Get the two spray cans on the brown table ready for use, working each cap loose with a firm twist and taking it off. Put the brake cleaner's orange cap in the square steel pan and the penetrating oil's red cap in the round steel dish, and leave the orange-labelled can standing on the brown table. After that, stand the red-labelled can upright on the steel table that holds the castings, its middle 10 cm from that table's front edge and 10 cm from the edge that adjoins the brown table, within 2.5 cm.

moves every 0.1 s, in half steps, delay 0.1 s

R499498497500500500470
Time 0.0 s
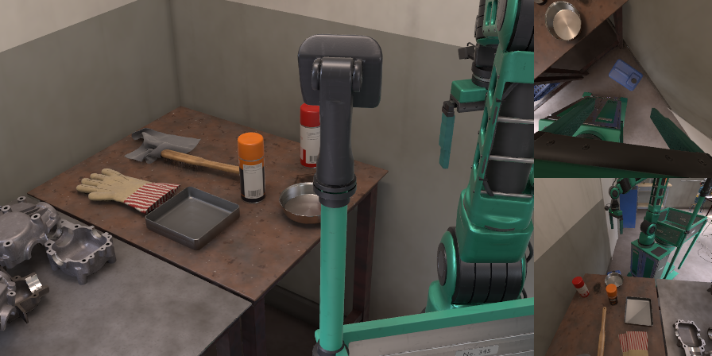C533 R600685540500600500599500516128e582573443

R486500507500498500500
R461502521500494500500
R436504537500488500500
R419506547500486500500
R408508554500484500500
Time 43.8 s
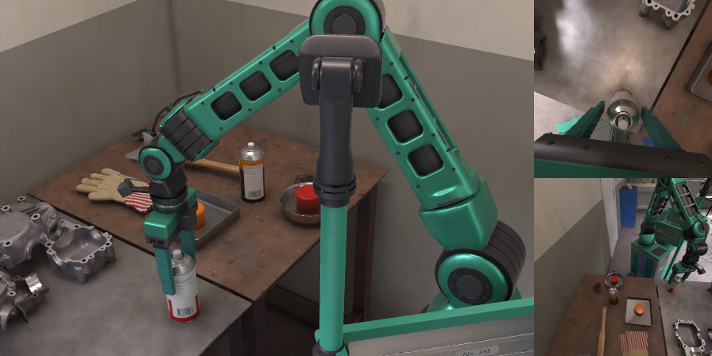C533 R448726505500600501534499594083e527590487

R501444498500500500540
R499418497499500502540
R499408497500500500540
R501404498500500500527
R499406497
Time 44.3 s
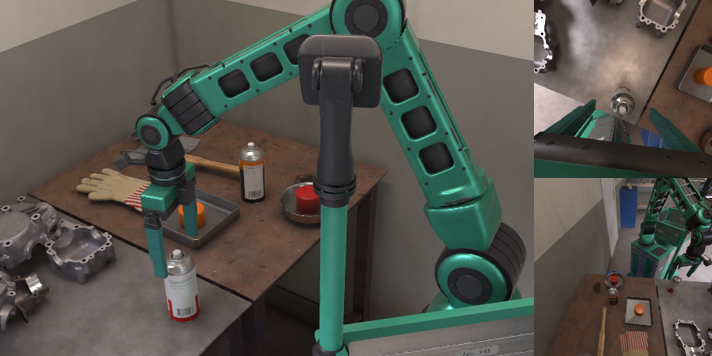C533 R448708505499600501534500594123e534585484

R501422498
R501438496
R501468498
hold
hold
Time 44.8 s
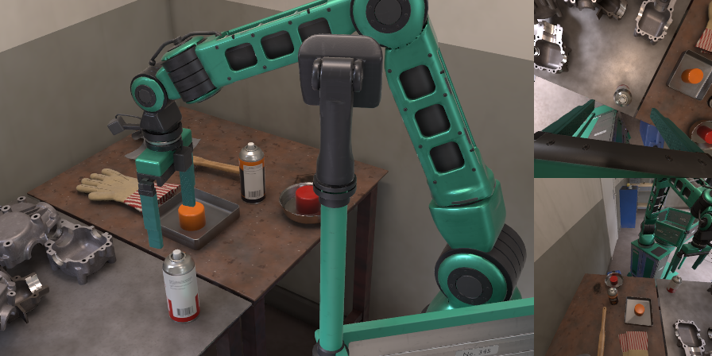C533 R448693505499600500534500594128e541582480

hold
hold
hold
hold
hold
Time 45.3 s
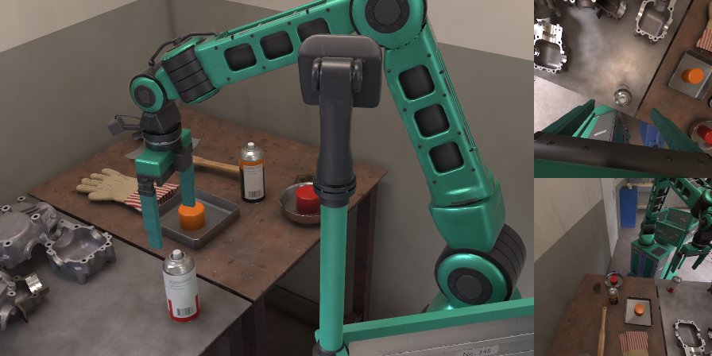C533 R448693505499600500534500594128e540582480

hold
hold
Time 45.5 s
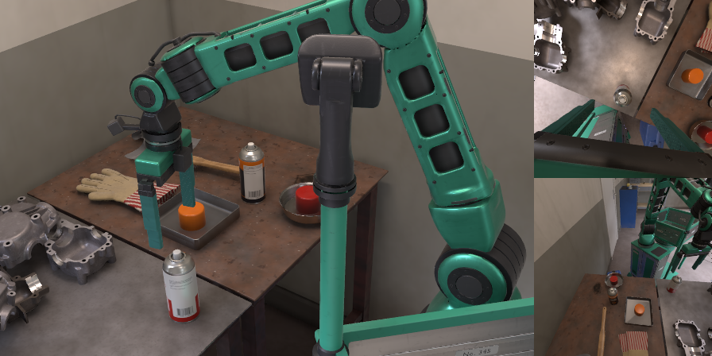C533 R448693505499600500534500594128e540582480

hold
hold
hold
hold
hold
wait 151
done
